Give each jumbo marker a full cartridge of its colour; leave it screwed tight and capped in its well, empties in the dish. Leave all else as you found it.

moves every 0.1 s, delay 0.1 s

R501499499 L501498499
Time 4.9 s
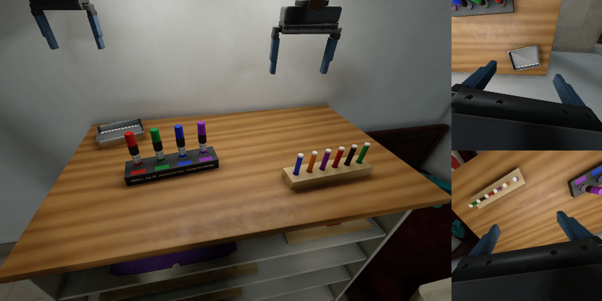C537 R548537378500600500400500498110e657501315 L409528399500600500400500498110e344492291

B498502496
B493509485
B486518470
B479527456
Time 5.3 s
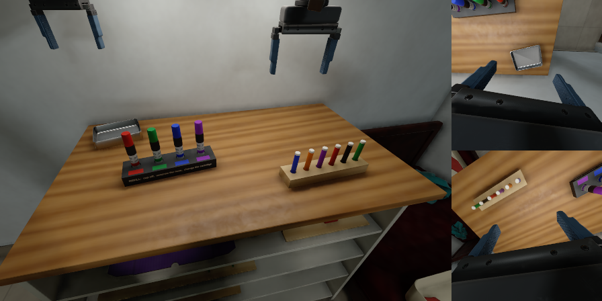C537 R548538377500600499400500498110e656501317 L409528398500600500400500498110e343492289

B473533445
B469540435
B467544429
L499500500 B466545427
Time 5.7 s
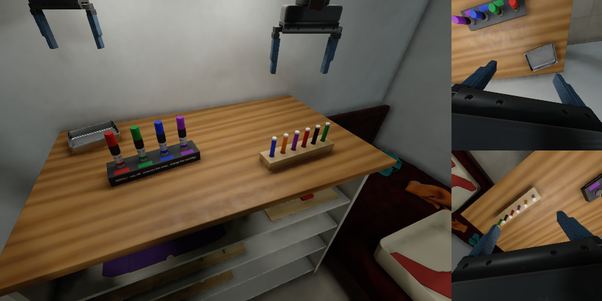C537 R548537377500600500400500498110e657501316 L409527398500600500400500498110e343492292

B466545425
B468542431
B471538438
B475532446
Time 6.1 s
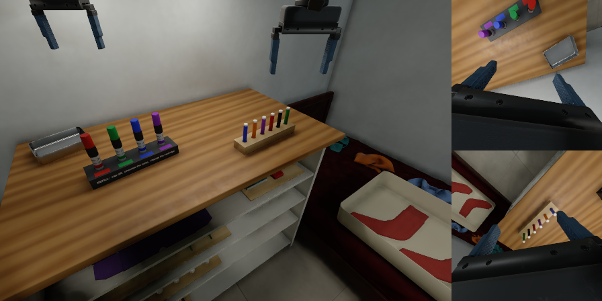C537 R548537378500600500400500499110e657501316 L409528399500600500400500498110e344492292

B481524459
B488515475
B495506490
hold
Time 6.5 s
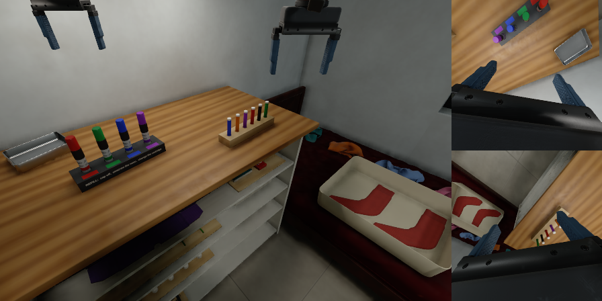C537 R549537378500600500400500499110e657502316 L410528399500600500400500498110e345492293

hold
hold
hold
hold
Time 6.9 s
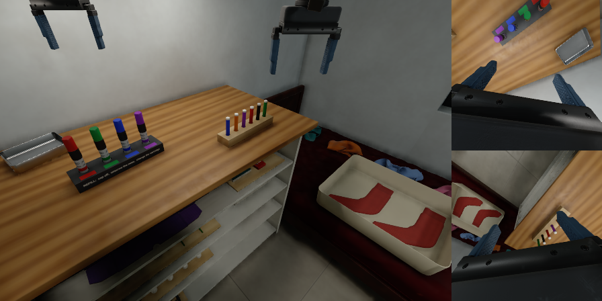C537 R548537378500600500400500498110e657501315 L409528399500600500400500498110e344492291

hold
hold
hold
hold
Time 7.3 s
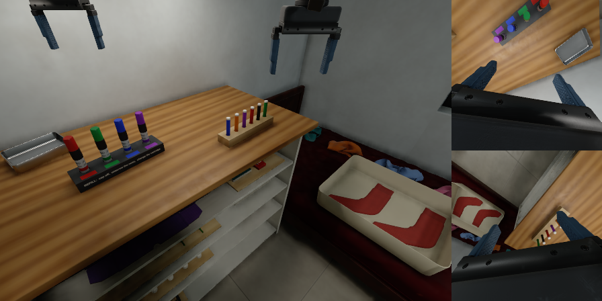C537 R548537378500600500400500498110e657501315 L409528399500600500400500498110e344492291

R500499498500500500460 L501498498500501500460
R497499496498503500460 L503500498500505500460
R491499494494507501460 L505503499501511500460
R482502491488513502460 L509507499501521500460
R472505488482518503470e478500521 L512511499500532500462e504508513
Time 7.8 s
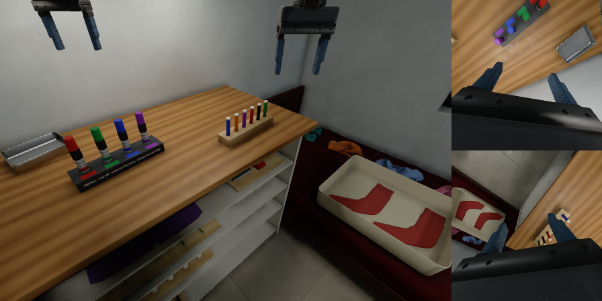C537 R545538376499600494400499505070e654501318 L410529399500600501400500510070e343494293

R460509489477524507500e475505526 L516515499500542500500e505509515
R453513492474527511500e478514528 L519517498500547500500e504512517
R448518497473529515500e484525528 L520517498500549500500e504514518
R445520502475530518500e490533525 L520517498500549500500e504514518
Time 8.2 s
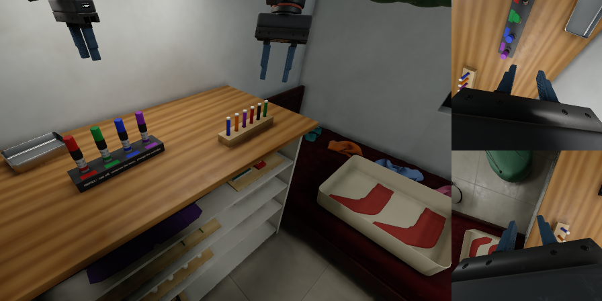C537 R528542372480591463409497541040e646505328 L417537398500600500425500567040e344498297

R443523507478531521500e496540521 L521518497500550500500e504515518
R441525511481532524500e500545519 L521518497500551500500e505515518
R442527514485531525500e502548516 L520519498501551500500e506515518
R444528517488531524500e502549515 L520520498500551500500e506516519
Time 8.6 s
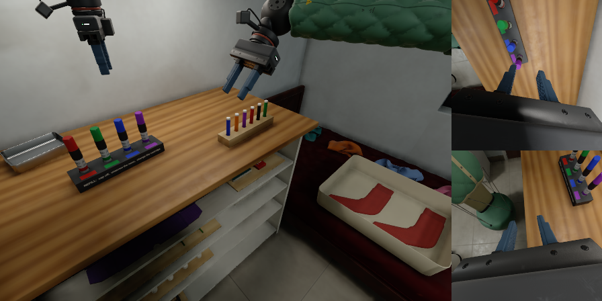C537 R503553376438565457438492578040e646520334 L426545398500600500489500599040e344504302

R448528517491530522500e499546514 L519520498500550500500e506516519
R451528517494529521500e496543514 L519521498500550500500e507516519
R454528517496528518500 L520523498500550500500e507516518
R456528516497528516500 L520524498500549500500e508517519
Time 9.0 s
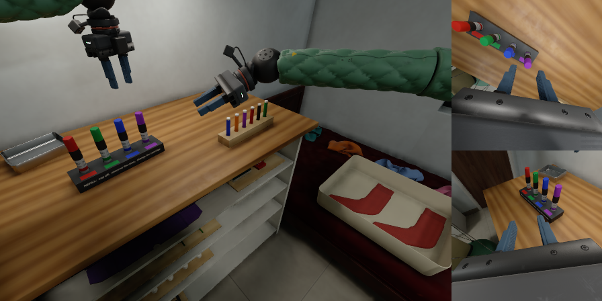C537 R481565383409538483478490597040e644536340 L433555397500600500559500581040e346510308

R459528514499527513500 L516522498500540500500e507514516
R461529512499527511500 L512520499500530500500
R463527510499526509500 L507513499500517499500
R464528507499525507500 L504509498500508499500
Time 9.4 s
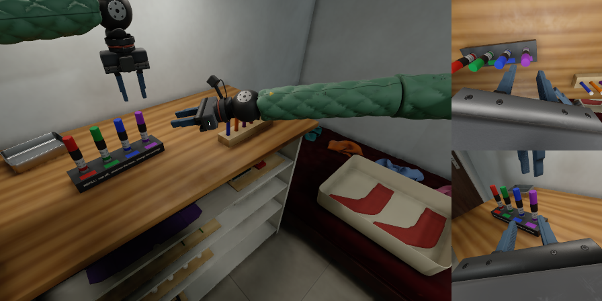C537 R465576389404523514513493599040e637539345 L439563397500600499591501542040e347513311

R469525504499523504500
R474523502498521502500e451494521 L501500499
R483516501498516501500e464498515
R491510499498510500500
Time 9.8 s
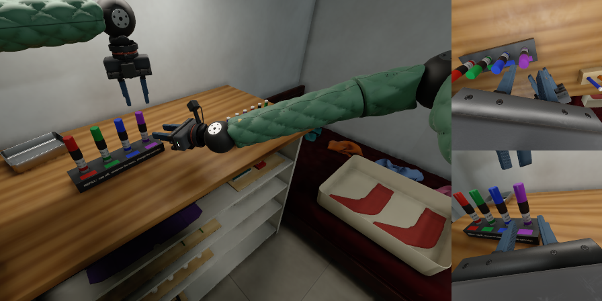C537 R452588392412517544545498589040e618533354 L440566397501600499593500536040e347515312

R496504499
hold
hold
hold
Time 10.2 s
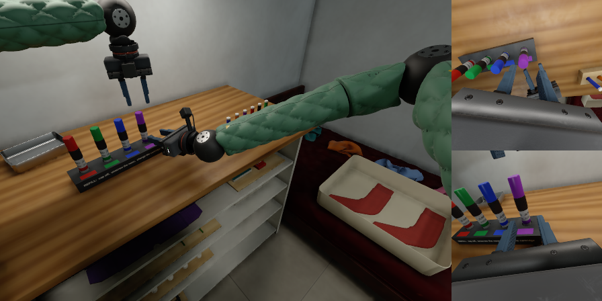C537 R449591392416518552552500585040e611532356 L440566397501600499593500536040e347515312

hold
R501498498
R501497498 L501497498
R501497498 L502497498
R501497498
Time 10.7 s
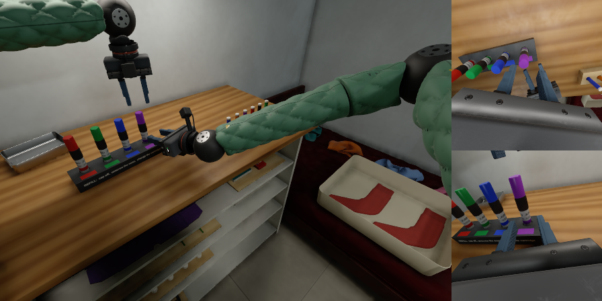C537 R449591392416518552552500585040e611532356 L440566397501600499593500536040e347515312

hold
hold
R497501501 L497504498
R493503503 L495511498501501501500
R487506505 L495521499
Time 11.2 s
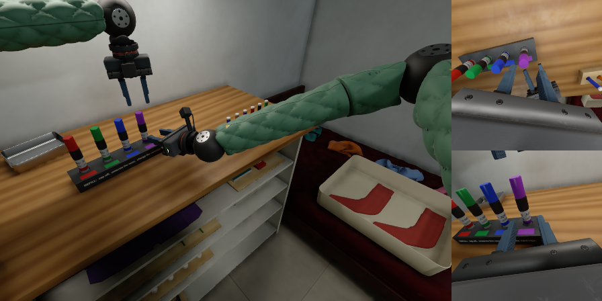C537 R448591392416518552552500585040e609533357 L439567397500600499593500536040e346517311

R482507508 L498528500e499513505
R479506511 L500527499e501511506
R478504512 L501519499e502508506
R483502510 L501509498
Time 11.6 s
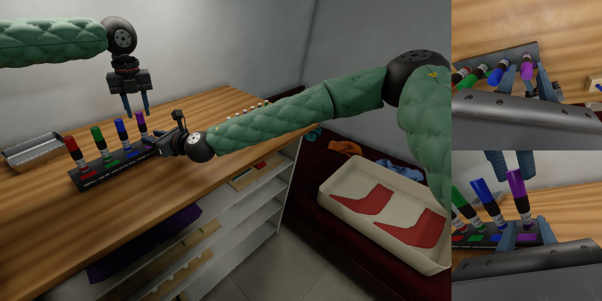C537 R440594396416518551552500585040e601536360 L438578397500600500594500535040e345520311

R488501506
R495499503
hold
hold
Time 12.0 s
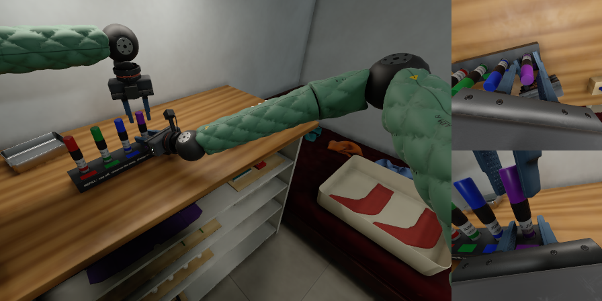C537 R435595399416518551552500585040e598537361 L438580397500600500594500535040e345521311

hold
R500498499500500501460 L501499499500500500460
hold
R501499499
hold
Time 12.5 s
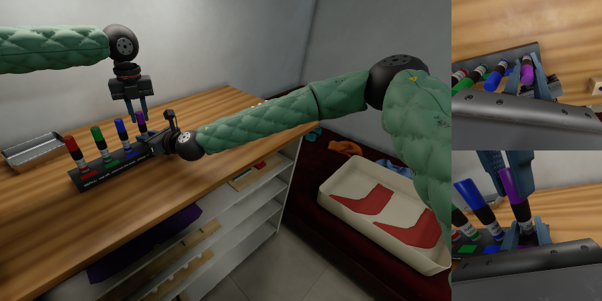C537 R435595399416517551552500585021e598538361 L438580397500600500594500535023e345521311

L501498499
hold
L501494499
L501488499500499500500
L501478500
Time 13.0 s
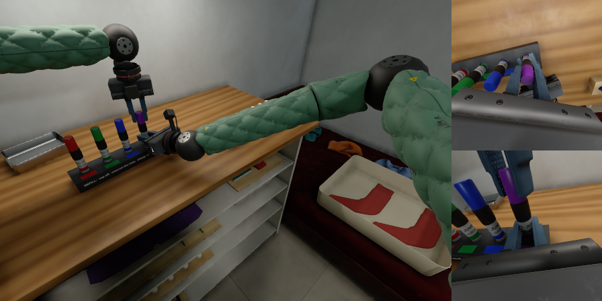C537 R435595399416517551552500585020e598537361 L438579397500600500593500536023e345520311

L501465500
L496466508e507490504
L487480523500499500500e509495508
L481502534e509506513
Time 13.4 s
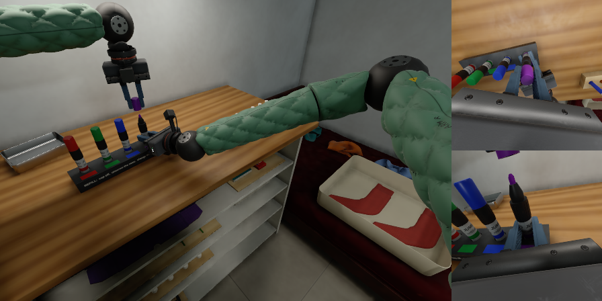C537 R435595399416517552552500585020e598538361 L437568400500600500593500536022e346517311

L479523537500498500500e509515517
L482540530e507519516
L488546520
L494546510501499501500
